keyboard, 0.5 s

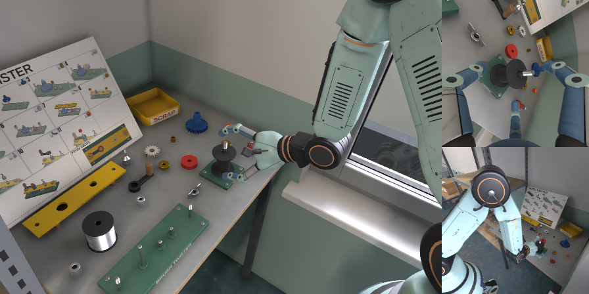R 73 571 628, -68 57 47, 25 -42 87, 103, tips 0 -60 147, 52 30 147, -52 30 147. Base. Camera 660, 5 66 75, 100 -7 0

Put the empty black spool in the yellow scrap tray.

> a21 f16 w11
